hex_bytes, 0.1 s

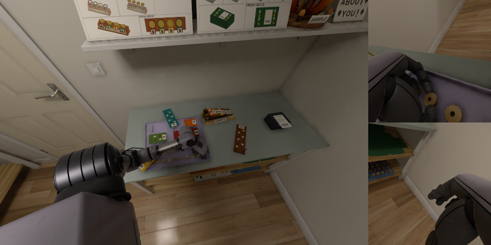R 352 655 -241, 0 100 0, 84 0 55, 96, tips 15 -12 123, 26 105 124, 5 106 125, -16 106 122, -40 102 103. L 100 800 314, 0 100 0, -91 0 41, 7, tips 15 -30 108, 22 -60 109, 5 -44 67, -12 -41 59, -27 -38 54. Base. Head 65 54. Camera 802, 0 80 59, 100 0 0

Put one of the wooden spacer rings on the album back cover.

8008008008008008000008008008008008008008008008008008008008008008008008007D8800800800FFF8008008008008008008007F97F47FF7F47F4800800800800800800800800
